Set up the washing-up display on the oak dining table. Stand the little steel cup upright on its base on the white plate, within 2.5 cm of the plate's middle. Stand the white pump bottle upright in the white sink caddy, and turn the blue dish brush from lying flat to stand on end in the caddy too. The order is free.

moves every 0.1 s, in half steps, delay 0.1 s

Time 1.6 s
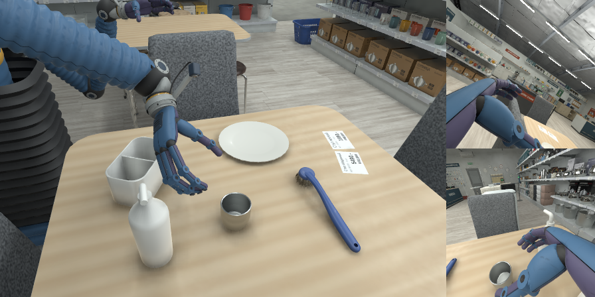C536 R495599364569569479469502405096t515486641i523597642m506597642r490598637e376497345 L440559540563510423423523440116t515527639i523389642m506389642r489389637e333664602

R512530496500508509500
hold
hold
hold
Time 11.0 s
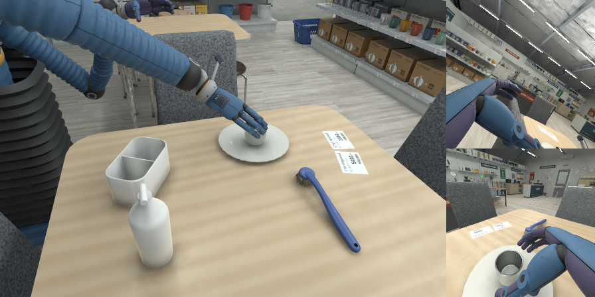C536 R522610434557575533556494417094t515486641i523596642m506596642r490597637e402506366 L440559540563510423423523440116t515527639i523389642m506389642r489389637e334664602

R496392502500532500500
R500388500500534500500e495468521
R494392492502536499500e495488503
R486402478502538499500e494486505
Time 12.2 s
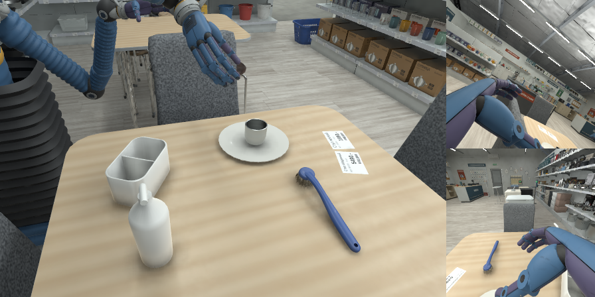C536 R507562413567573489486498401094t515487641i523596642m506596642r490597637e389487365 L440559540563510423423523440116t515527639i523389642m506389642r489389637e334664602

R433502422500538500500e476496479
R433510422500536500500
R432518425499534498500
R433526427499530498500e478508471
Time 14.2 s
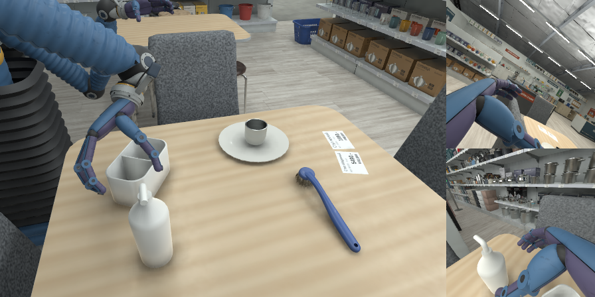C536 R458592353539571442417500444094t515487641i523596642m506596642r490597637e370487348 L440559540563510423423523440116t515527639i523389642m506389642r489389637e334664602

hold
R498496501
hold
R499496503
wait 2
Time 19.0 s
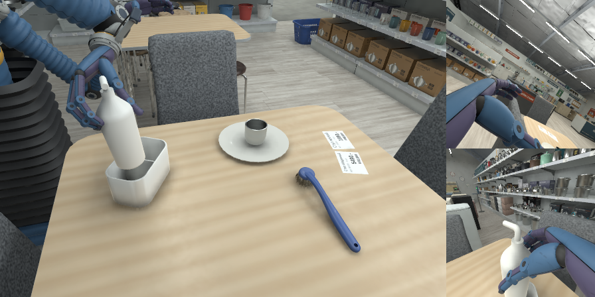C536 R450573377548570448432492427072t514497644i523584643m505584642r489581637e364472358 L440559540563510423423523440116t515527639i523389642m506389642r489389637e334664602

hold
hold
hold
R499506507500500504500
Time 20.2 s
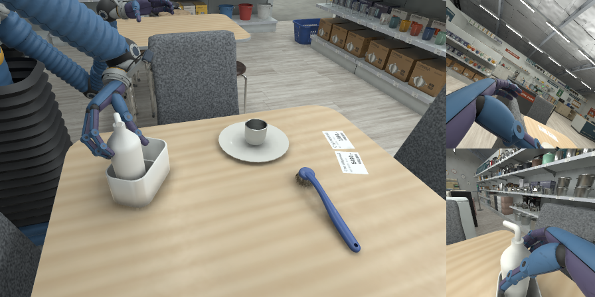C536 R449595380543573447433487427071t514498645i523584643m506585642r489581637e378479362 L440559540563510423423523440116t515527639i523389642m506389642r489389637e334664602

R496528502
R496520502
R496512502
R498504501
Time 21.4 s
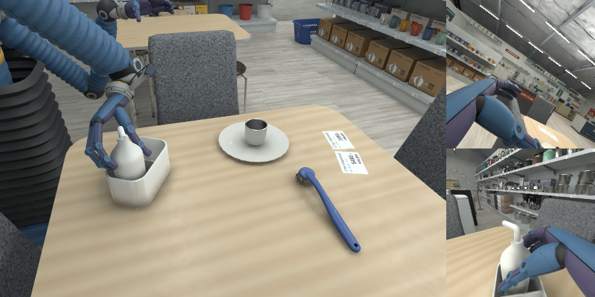C536 R449602380543573448433487427075t514496645i523585643m506586643r489582638e383483363 L440559540563510423423523440116t515527639i523389642m506389642r489389637e334664602

Rt500498498m500502500r500502500
Rt500495498i500505500m500505500r500505500
Rt501492499i499511500m500512500r500511500
Rt501488498i499513500r500513500
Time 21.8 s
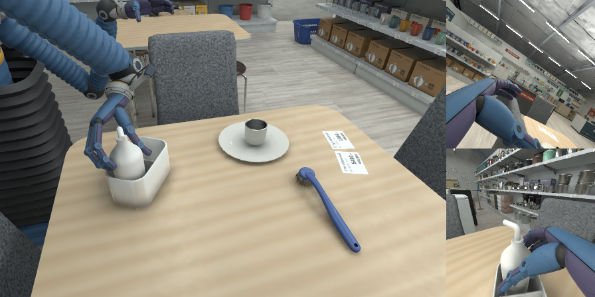C536 R449602380543573448433487427080t514493643i523588642m506589643r489585637e383484362 L440559540563510423423523440116t515527639i523389642m506389642r489389637e334664602

Rt501492499i500507500m500506500r500510500
Rt500495499i500501500
Ri500498500m500499500
R491488509t500500499
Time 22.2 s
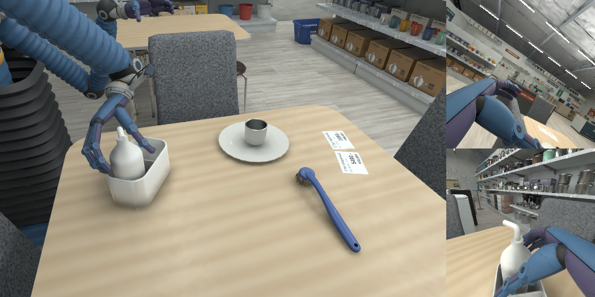C536 R449602380543573448433487427100t515483642i523599643m506599643r489598637e383484362 L440559540563510423423523440116t515527639i523389642m506389642r489389637e334664602

R479474524t500502499
R463458542
R451442557
R454438560500496504500
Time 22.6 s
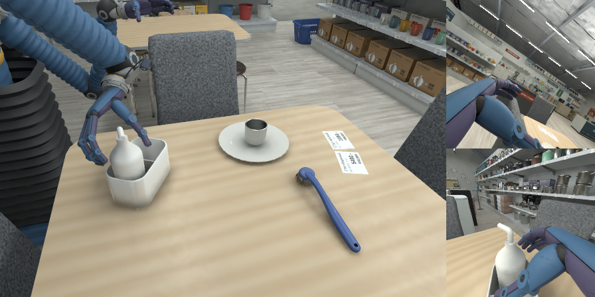C536 R446598384544573448433487427098t515485641i523598642m506598643r489598637e381481364 L440559540563510423423523440116t515527639i523389642m506389642r489389637e334664602

R470442547499486516500
R494450532499480525500
R512452523501476529500
R525454518501474529500
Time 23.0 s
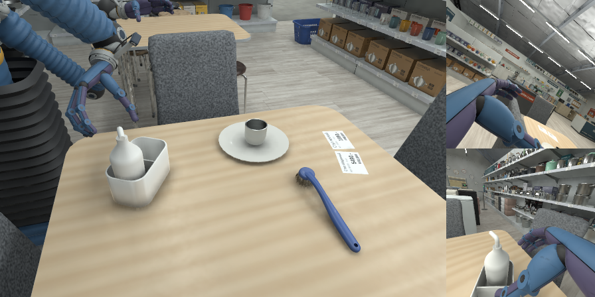C536 R440587394541577451441481421097t515486641i523598642m506598643r489598637e376473367 L440559540563510423423523440116t515527639i523389642m506389642r489389637e334664602

R533454517500472527500
R542456517499470525500
R549460513500470522500
R556464509500468522500
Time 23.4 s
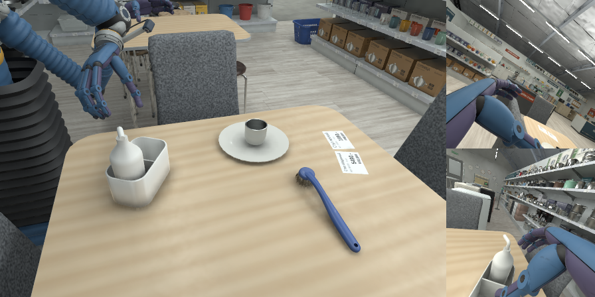C536 R446579398533585459463472411097t515486641i523598642m506598643r489598637e372470368 L440559540563510423423523440116t515527639i523389642m506389642r489389637e334664602

R564468507499468521500
R568472505498466519500e516520487
R572476504498466519500e522542468
R574482500498466517500e524538476
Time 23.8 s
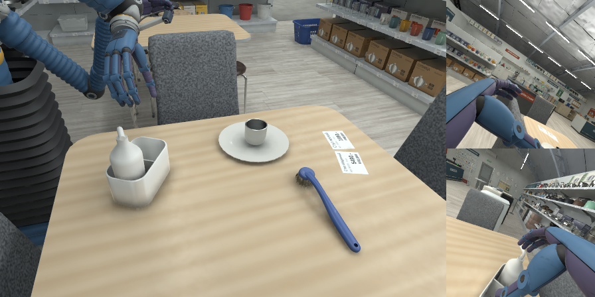C536 R459573400527590466489468406097t515485641i523598642m506598643r489598637e372470367 L440559540563510423423523440116t515527639i523389642m506389642r489389637e334664602

R578486498497464515500e522524495
R580486499496464513500e525526492
R582490498496464513500e532546479
R587498494495464512500e532544484
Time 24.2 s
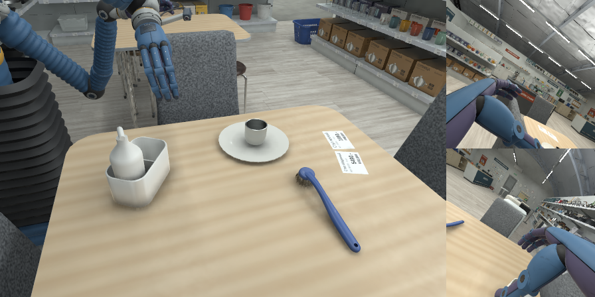C536 R476570400523593470517466408097t515485641i523598642m506598643r489598637e376476364 L440559540563510423423523440116t515527639i523389642m506389642r489389637e334664602

R588502491495464512500e530532498
R588504491494462510500
R586506492493462508500
R588510491490462507500
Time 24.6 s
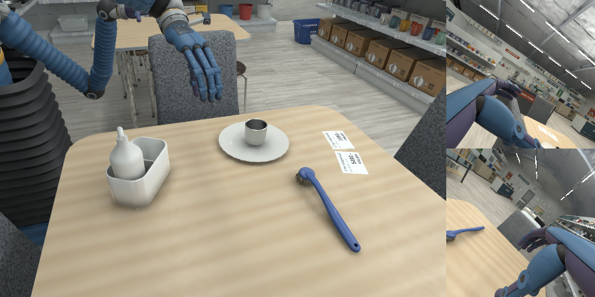C536 R494571398520594472544466417097t515485641i523598642m506598643r489598637e381482362 L440559540563510423423523440116t515527639i523389642m506389642r489389637e334664602

R587514489489464505500
R586520487489464505500
R585524486488464506500e539534511
R582528485487464505500
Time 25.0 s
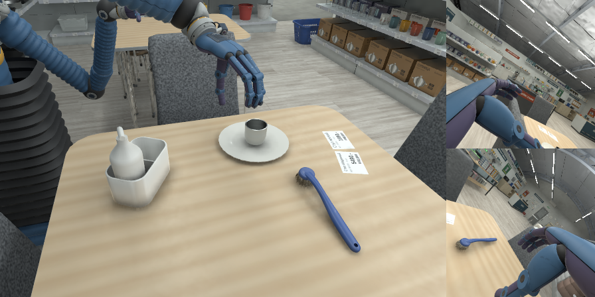C536 R513574395522593470566464434097t515485641i523598642m506598643r489598637e387486365 L440559540563510423423523440116t515527639i523389642m506389642r489389637e334664602

R580530486487464505500e541542510
R578532485484464504500e543562496
R575536484482464505500e542564494
R570542479481466503500e542554508
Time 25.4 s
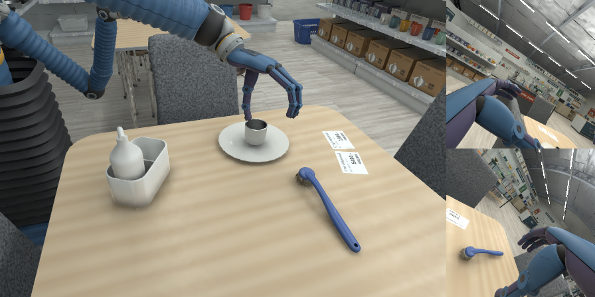C536 R530581392525591466582462457097t515485641i523598642m506598643r489598637e395494366 L440559540563510423423523440116t515527639i523389642m506389642r489389637e334664602

R567540481481466503500e542542521
R562546484479468504500e542542525
R557546484477468503500
R550550483477470503500
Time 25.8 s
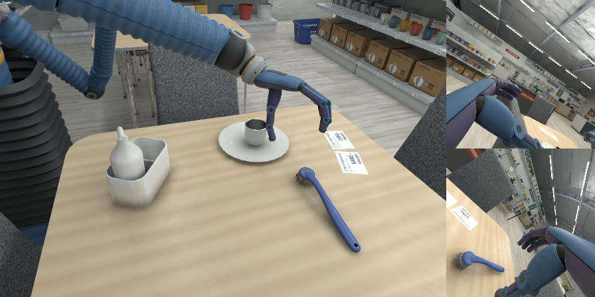C536 R545590387529587460591462483097t515485641i523598642m506598643r489598637e402502369 L440559540563510423423523440116t515527639i523389642m506389642r489389637e334664602

R543552483475470504500
R535548484475472504500
R525544487477476503500
R515536490479480504500
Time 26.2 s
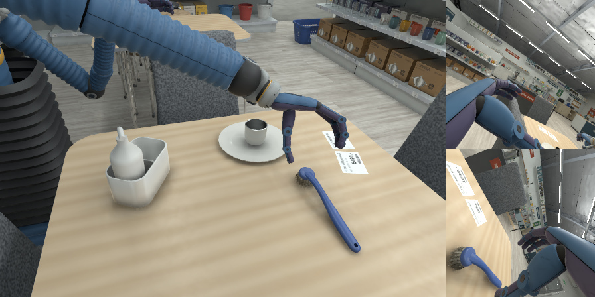C536 R556600383536580451593465510097t515485641i523598642m506598643r489598637e409508374 L440559540563510423423523440116t515527639i523389642m506389642r489389637e334664602

R506526495483484502500
R501514497489490501500
hold
hold
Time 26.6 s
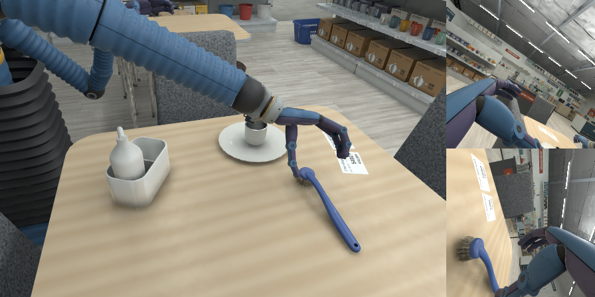C536 R558607381540574446592469525097t515485641i523598642m506598643r489598637e411512375 L440559540563510423423523440116t515527639i523389642m506389642r489389637e334664602

R498494501500500500500
hold
R498498501t500501500i500499500m500499500r500498500
R499510498t499503503i500496500m500495500r500495500
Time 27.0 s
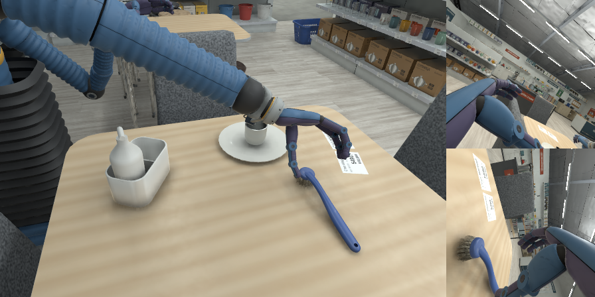C536 R558607381540574446592469525097t515486641i523598642m506598643r489598637e411512375 L440559540563510423423523440116t515527639i523389642m506389642r489389637e334664602

R503522492t500508500i500492499m500492499r500492500
R504530491t500510500i500490500m500490500r500490500
R504530491497498499500t500511499i500489500m500489500r500489500
R503530492i500490500m500489500r500489500e516540501
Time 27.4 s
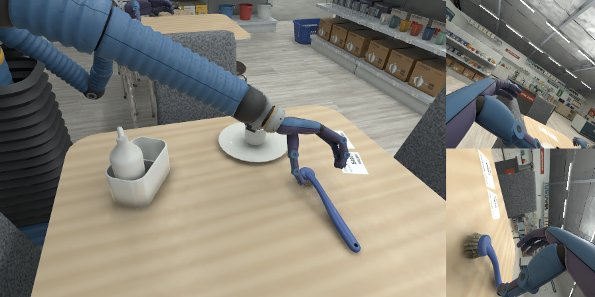C536 R560612379540574446592469525079t515495643i523588642m506588642r489588637e413515376 L440559540563510423423523440116t515527639i523389642m506389642r489389637e334664602

R503532492500500500500t500506498i500489500m500489500r500489500e516542501
R503530492t500506499i500489500m500489500r500489500
R504530494t500506501i500489500m500489500r500489500
R504528494t500507501i500495500m500495500r500495500
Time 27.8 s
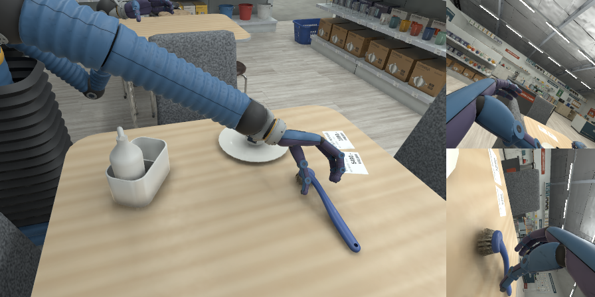C536 R561620377540574446592469526058t515500643i523574642m506574642r489574638e415521375 L440559540563510423423523440116t515527639i523389642m506389642r489389637e333664602

R503522496t500509501i500496500m500496500r500497500
R501510497t500511501r500499500
Rt500502500i500497499m500497499
Rt500510501i500492498m500496498
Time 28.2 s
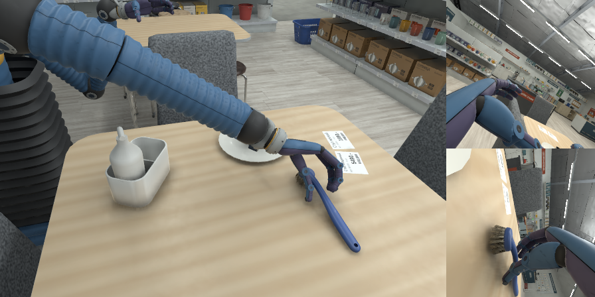C536 R562625376540574446592469526042t515512644i523569642m506568642r490569637e416525375 L440559540563510423423523440116t515527639i523389642m506389642r489389637e333664602

Rt500501500i501500500m501500500
Rt500504500i500500501m500500501
Rt500499499i500504501m500502501
Rt500501500i500499500m500499500r500498500
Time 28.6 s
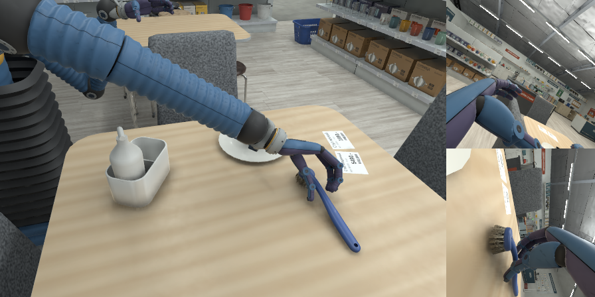C536 R562625376540574446592469526037t515515644i523567642m506567642r490569637e416525375 L440559540563510423423523440116t515527639i523389642m506389642r489389637e333664602

Rt500504500i500495500m500495500r500495500
Rt500505500i500496500r500495500
Rt500505500i500496500m500495500r500495500
Rt500505500i500496500m500495500r500495500
Rt500505500i500496500m500495500r500495500
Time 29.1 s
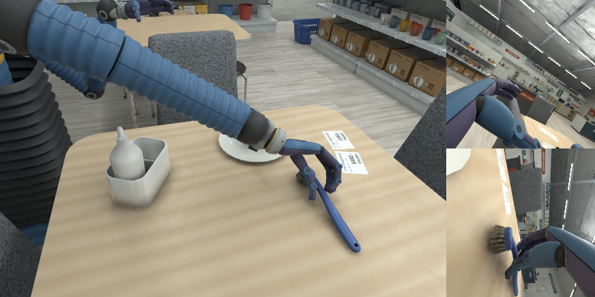C536 R562625376540574446592469526027t515520644i523562642m506562642r490563637e416525375 L440559540563510423423523440116t515527639i523389642m506389642r489389637e333664602

Rt500505500i500496500m500495500r500495500
Rt500499500i500496500m500499500r500495500
Rt500499500i500495500r500495500
Rt500502500i499500500m500499499r500495500
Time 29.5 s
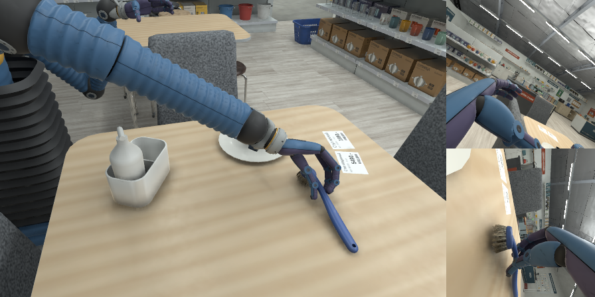C536 R562625376540574446592469526019t515524644i523558642m506558643r490557638e416525375 L440559540563510423423523440116t515527639i523389642m506389642r489389637e333664602

Rt501510500i499498499m500497499r500497500
Rt501515500i499496498m500496499
R498490501t501512500i500494498
R498470501t500509500i499492497m500494498r500498500
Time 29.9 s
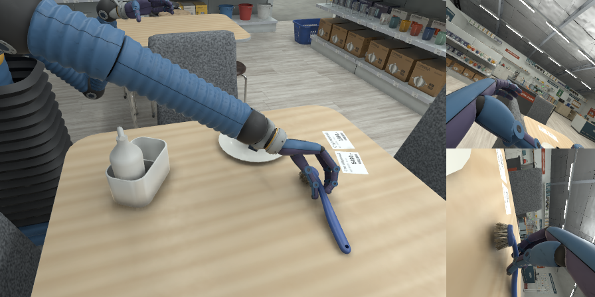C536 R562625376540574446592469526014t515528645i523557642m506557642r490552637e416525375 L440559540563510423423523440116t515527639i523389642m506389642r489389637e333664602

R496444502502500499500i499491497m500493498
R494424505508506498500
R494418510514512497500t500509499
R486422521521520496500t500511499e489466505
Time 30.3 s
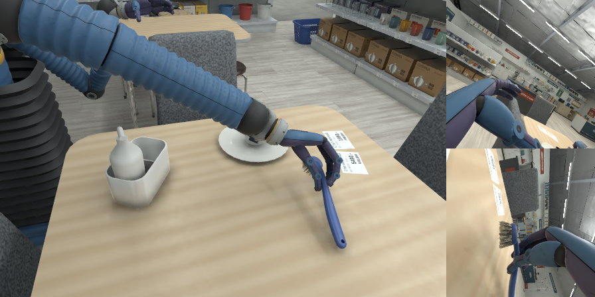C536 R561616377540575447592468524012t515529645i523556642m506556643r490550637e414520375 L440559540563510423423523440116t515527639i523389642m506389642r489389637e333664602

R475430526525524496500t501513499i498491496m499494497
R464432530527528495500t501514499
R457430534527530495500
R447430536527530495500
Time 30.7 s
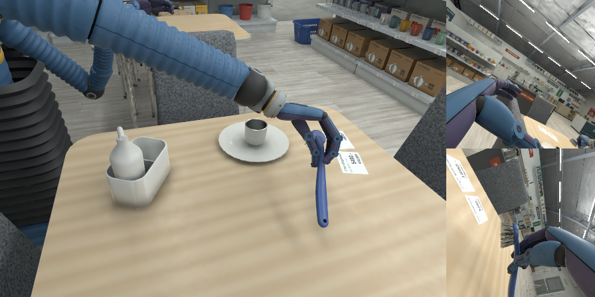C536 R557602382534582454593463503011t514530644i523556642m506556643r490550637e410511373 L440559540563510423423523440116t515527639i523389642m506389642r489389637e333664602

R438432537524532494500t501513499i499489496m500492497r500499500
R431434536521534493500e473468487
R426436536520534494500
R421438534520534494500
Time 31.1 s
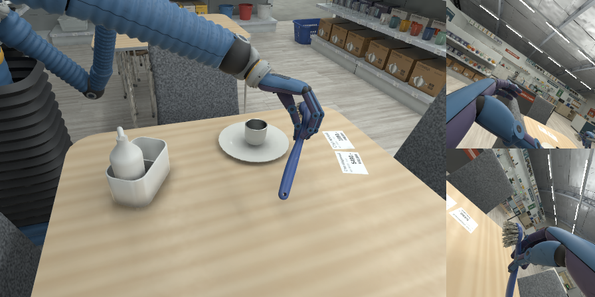C536 R545589390529588463588460475008t514532644i524554642m505555643r490550637e403502370 L440559540563510423423523440116t515527639i523389642m506389642r489389637e333664602

R415438532520534494500
R410442531517536494500
R405444529514538493500e471470492
R404448527512538492500e473474491
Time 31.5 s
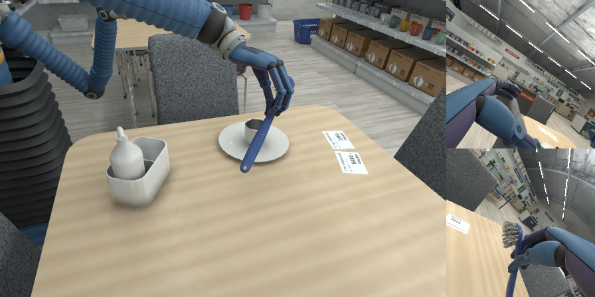C536 R528578396526591469577461450009t514531644i524554642m505556643r490549637e395494366 L440559540563510423423523440116t515527639i523389642m506389642r489389637e333664602

R400452524512536492500t502513499m500490495r500499500
R398452521511536490500
R397456519508538489500
R396460517508538489500e476478497
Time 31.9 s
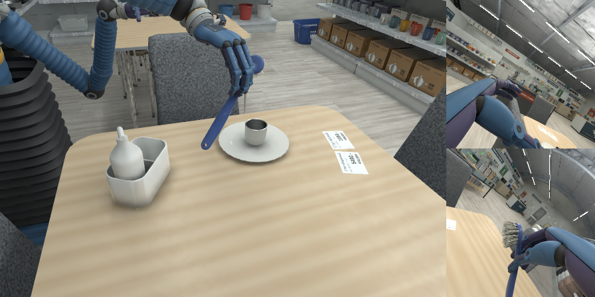C536 R508569401525592471558462428009t515531644i524554642m506556643r490549637e386487362 L440559540563510423423523440116t515527639i523389642m506389642r489389637e334664602

R396464516507538487500e477482494
R397468510506538486500e477484494
R398470507503538485500e479482495
R399476505502536483500e481486494
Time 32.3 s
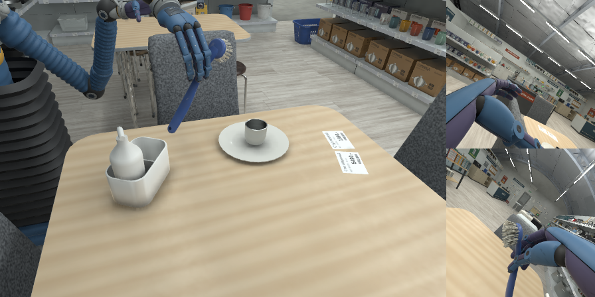C536 R487562404527591469533461414009t515531644i524554642m506556643r490548637e379482360 L440559540563510423423523440116t515527639i523389642m506389642r489389637e334664602

R400480502502536481500e480484497
R405486499501534479500e474466516
R409488497501534479500e473460521
R411490494500534478500e476464519
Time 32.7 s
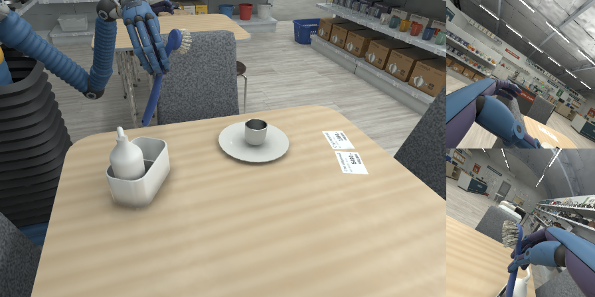C536 R467558404531588464505461408009t515531644i524554642m506556643r490548637e373478359 L440559540563510423423523440116t515527639i523389642m506389642r489389637e333664602

R414496490499532476500e474458524
R421502487499530476500e480468522
R427506486500530473500
R437512483499530471500e495492507
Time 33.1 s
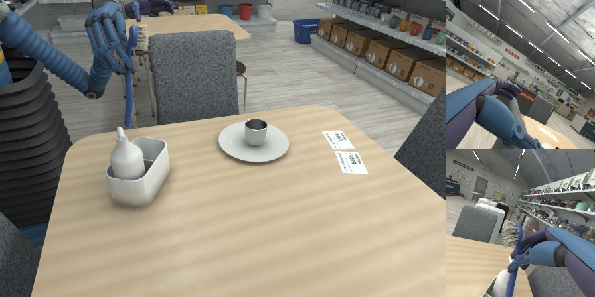C536 R450557402538582457478462410009t515531644i524554642m506556643r490548637e366470362 L440559540563510423423523440116t515527639i523389642m506389642r489389637e334664602

R445516481499528471500e492472529
R455518483497524472500e500474531
R465516484498520474500e511492517
R477516487498516479500e518508504
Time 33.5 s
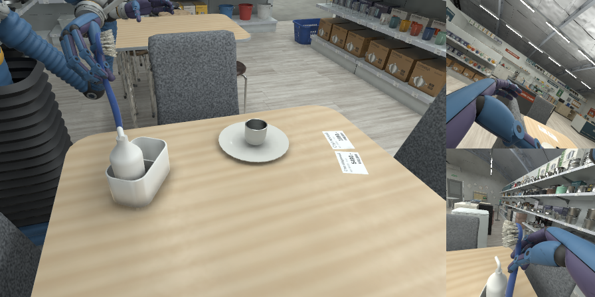C536 R439561398545573448454469417009t515531644i524554642m506556643r490548637e363466365 L440559540563510423423523440116t515527639i523389642m506389642r489389637e334664602

R488514490498512483500e520510503
R494508496500508491500e516508505
Re509502504
hold
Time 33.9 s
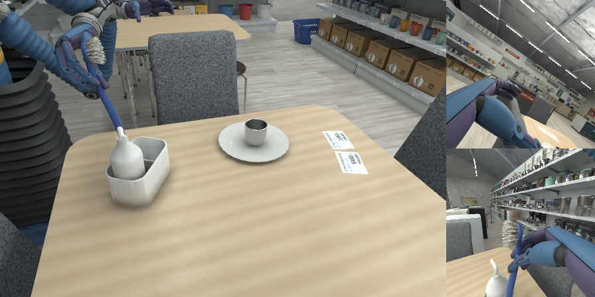C536 R436564395549566443443474422009t515531644i524554642m506556643r490548637e365467365 L440559540563510423423523440116t515527639i523389642m506389642r489389637e334664602

hold
hold
R507500492498500505500
R516504483496502513500
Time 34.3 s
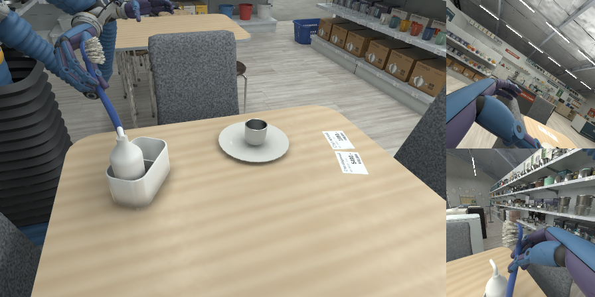C536 R436564395548567443443474422009t515531644i524554642m506556643r490548637e365467365 L440559540563510423423523440116t515527639i523389642m506389642r489389637e334664602

R519506479495504516500
R518508482495504516500t503514499i497490496m500489494
R513508486495502512500
R507510492496502506500
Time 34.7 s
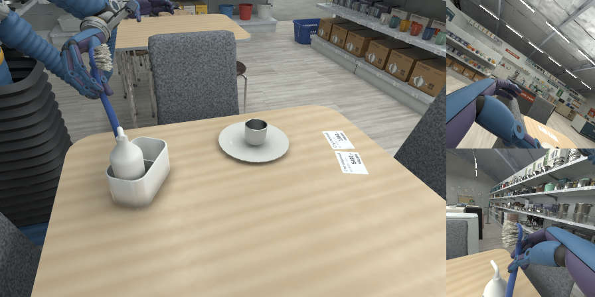C536 R439566391540570440445466424009t515531644i524554642m506556643r490548637e368468367 L440559540563510423423523440116t515527639i523389642m506389642r489389637e334664602

R502514495499502503500
R499522498501500502500
R502534499502500504500
R502542499502500504500t500514499m500491496
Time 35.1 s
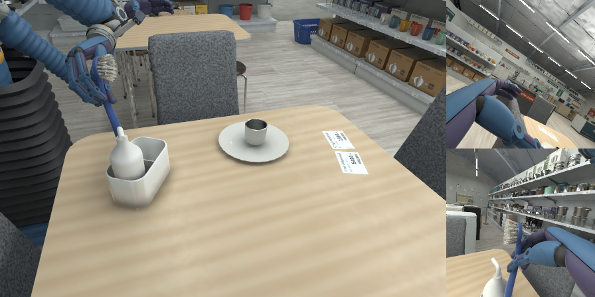C536 R441570389537570439445463425009t517531644i523555642m506555642r490548637e371469367 L440559540563510423423523440116t515527639i523389642m506389642r489389637e334664602

R502550499503500505500
R503560496505500504500t496510499i498489496m500489495
R504562495505500504500
R502558495
